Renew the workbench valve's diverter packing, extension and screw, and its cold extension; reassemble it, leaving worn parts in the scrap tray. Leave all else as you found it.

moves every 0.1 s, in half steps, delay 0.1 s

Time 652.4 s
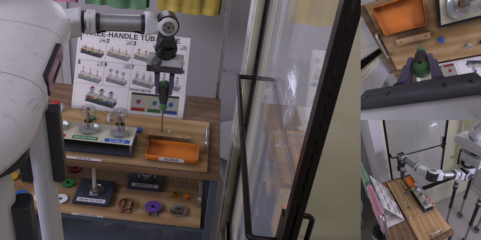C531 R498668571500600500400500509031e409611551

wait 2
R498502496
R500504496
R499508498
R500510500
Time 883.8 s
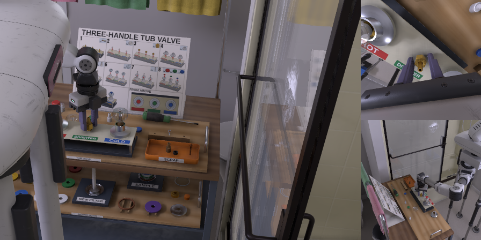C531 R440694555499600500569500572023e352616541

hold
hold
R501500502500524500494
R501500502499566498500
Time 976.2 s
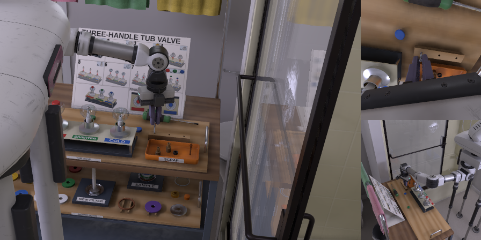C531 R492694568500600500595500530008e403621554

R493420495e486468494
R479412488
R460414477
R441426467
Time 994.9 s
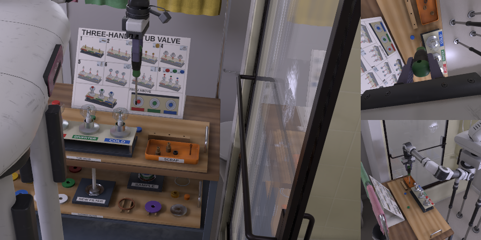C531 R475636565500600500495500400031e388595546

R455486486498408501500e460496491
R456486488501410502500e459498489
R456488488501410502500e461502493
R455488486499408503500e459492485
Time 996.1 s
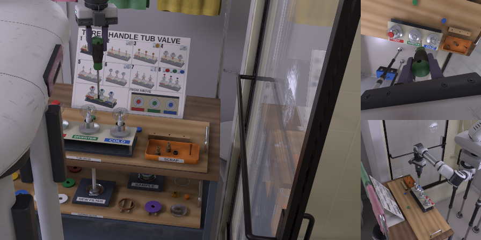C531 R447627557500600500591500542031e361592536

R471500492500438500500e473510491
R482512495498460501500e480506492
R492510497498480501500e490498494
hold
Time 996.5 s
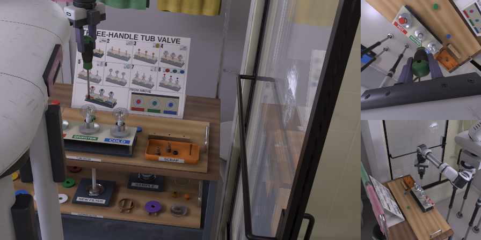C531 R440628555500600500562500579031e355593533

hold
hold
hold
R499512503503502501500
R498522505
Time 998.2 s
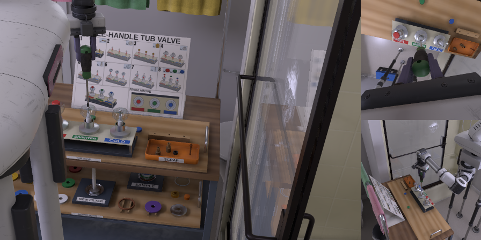C531 R439635556500600500595500533031e354603538

R500500500500476500500
hold
R500500500
hold
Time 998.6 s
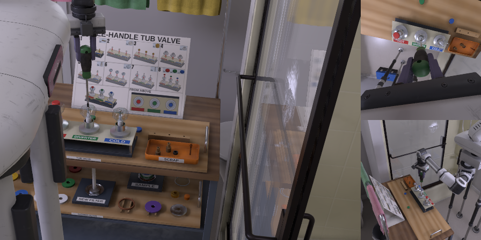C531 R439635556500600500593500536031e354603538

hold
R501492502500496500500
R501488502500486500500
R501492502501458502500
R500500500501430502500
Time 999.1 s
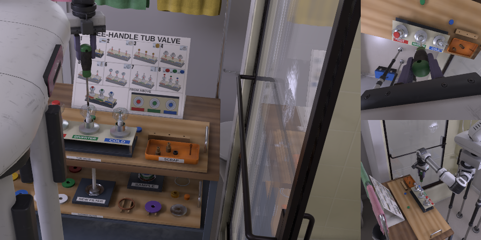C531 R439633556500600500592500540031e354601537

R499502498500416500500
R499504498500420500500e494468478
R500504500500450500500
R500502500500482500500
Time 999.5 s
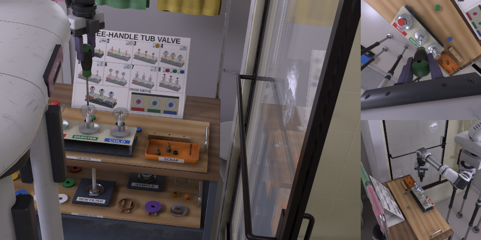C531 R439634556500600500557500582031e354594533

R498506501500498500500
R498508501500506500500
R501508502500516500500
R501508502500532500500
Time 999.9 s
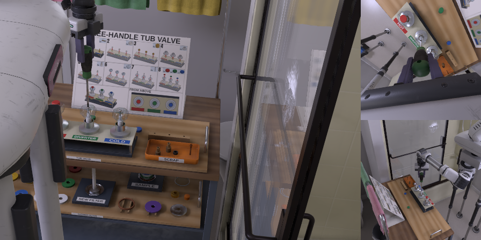C531 R439635556500600500553500585031e353594533

R501508502500566500500
R499508503500598500500
R499508503500614500500
R499508503500616500500e503530516
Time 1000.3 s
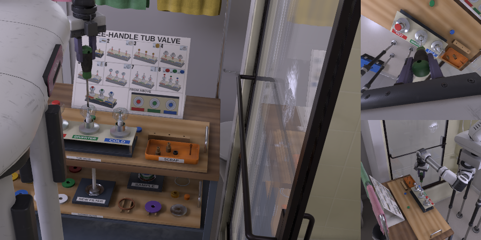C531 R440635556500600500584500555031e354599536

R501508502500616500500e501512506
R501508502500616500500e500510504
R501508502500616500500e500502500
R501508502500616500500e499506503
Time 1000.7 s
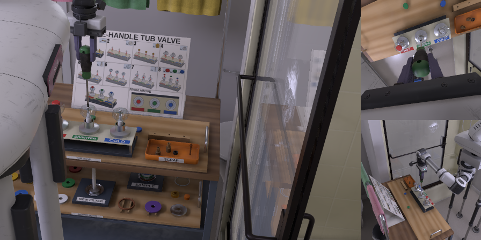C531 R440635556500600500596500473031e355603539

R501508502500616500500e498502501
R501508502500616500500e498494496
R501508502500616500500e497502499
R500508500500618500500e497502499
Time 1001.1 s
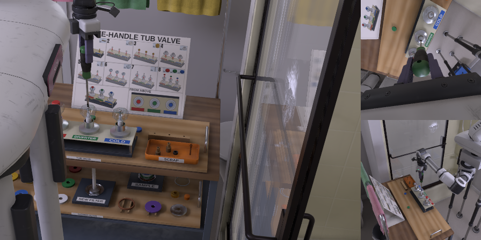C531 R440635556500600500543500410031e355603538

R500508500500618500500e499508503
R500508500500616500500e498504501
R501508502500616500500e498502501
R499508503498616501500e499506503
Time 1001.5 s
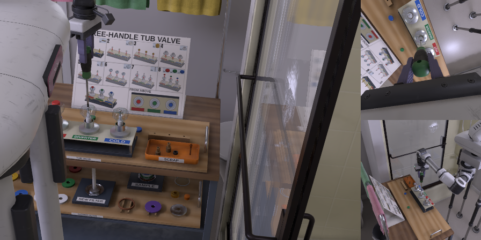C531 R440635555500600500460500408031e355603539

R498508501500616500500e497502499
R498508501500616500500e496500497
R498508501500616500500e497502499
R499508503500616500500e499498498
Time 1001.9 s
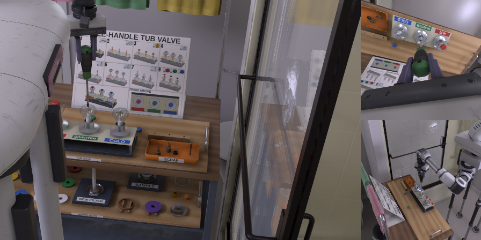C531 R440635555500600500405500470031e355603538

R499508503500616500500e499506503
R498508501500610500500e496498497
R500508500500570500500e497492495
R500508500501526502500e498494496
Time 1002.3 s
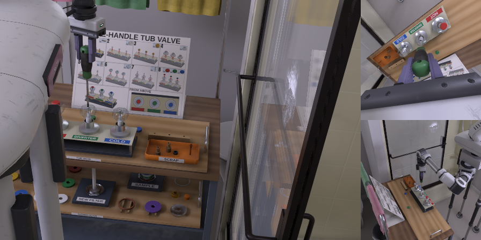C531 R440635555500600500417501556031e354602538

Re500498500
hold
R499506503
R499496503500498500500
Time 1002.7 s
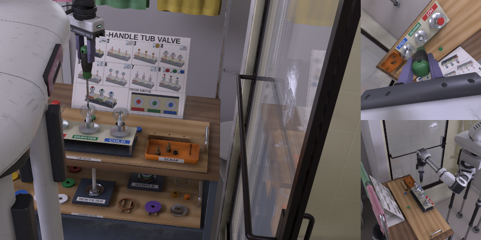C531 R440635555500600500420500560031e354602538

R500486500500486500500
R500486500503446501500
R502494499503406501500
R502500499500388500500e498466479
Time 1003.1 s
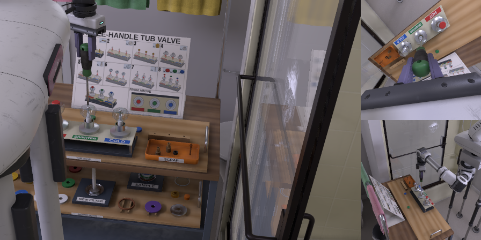C531 R440633555500600500403500525031e354596535

R501500502500384500500e499484489
R501500502500384500500e501494497
R500500500500384500500e502504504
R500500500500382500500e502506504
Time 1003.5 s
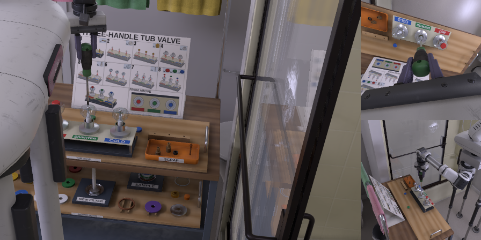C531 R440633556500600500412500452031e354594533

R501500502501382502500e502498499
R501500502501384502500e501500502
R500500500501384502500e500506504
R500502500500382500500e498496496
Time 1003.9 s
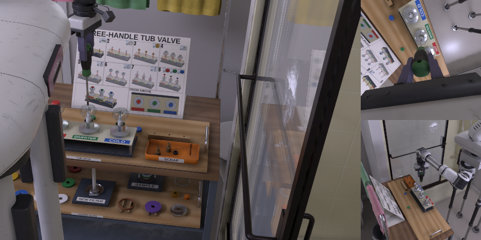C531 R440633556500600500480500402031e354594534

R500502500502382499500e498496496
R498500501503384501500e497500499
R498500501501384502500e499498498
R498500501500382500500e500500500
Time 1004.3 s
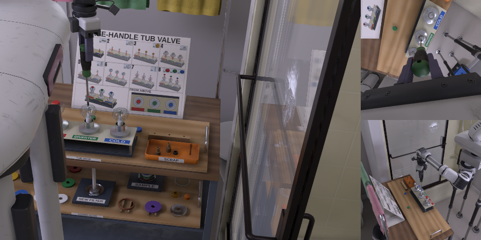C531 R440634556500600500562500422031e354594533

R500500500500382500500e499504503
R499502498501384502500e499500498
R499502498501384502500e499500498
R499500498501382502500e499504503
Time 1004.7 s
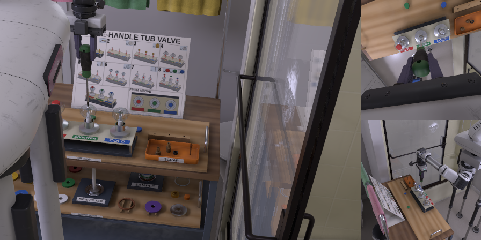C531 R440634556500600500600500497031e354594533

R498500501500382500500e498502501
R500500500501382502500e499498498
R499500498501390502500e500494496
R500500500500432500500e499504503
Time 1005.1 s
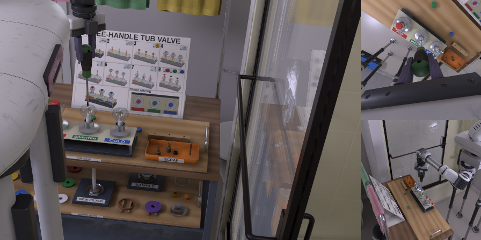C531 R439634556500600500566500575031e354594533

R500502500500476500500e500516509
R500506500500498500500
R500508500500506500500
R500508500500516500500
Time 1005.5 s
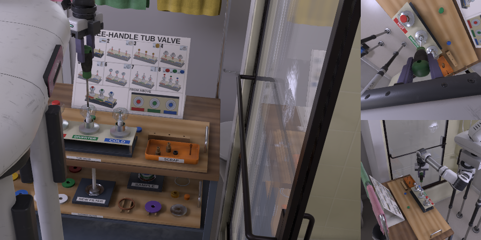C531 R439635556500600499551500586031e354596534

R500508500500532500500
R501508502500566500500e500522513
R499508503500598500500e503534519
R499508503500612500500e504542522
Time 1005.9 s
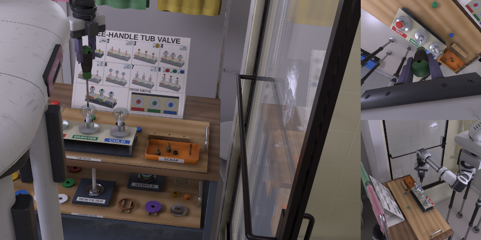C531 R440635556500600500584500554031e354601537

R499508503500616500500e503520510
R501508502500616500500e499498498
R501508502500616500500e498504501
R501508502500616500500e500500500
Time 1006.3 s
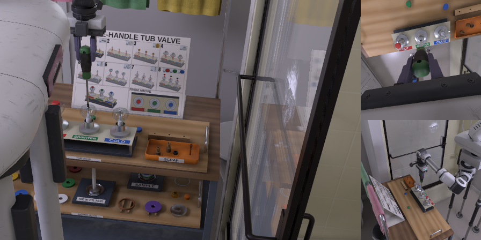C531 R440635556500600500599500483031e354603538

R501508502500616500500e499506503
R501508502500616500500e498504501
R501508502500618500500e500500500
R499508503500616500500e499508503
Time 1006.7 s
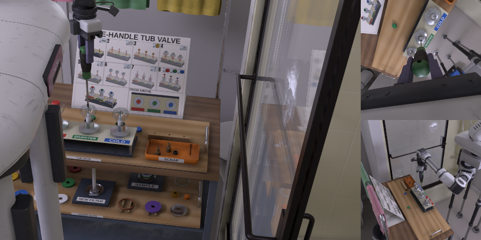C531 R440635556500600500552500415031e355603539

R501508502500616500500e497502499
R501508502500616500500e498496496
R498508501500616500500e497500499
R498508501500616500500e497500499
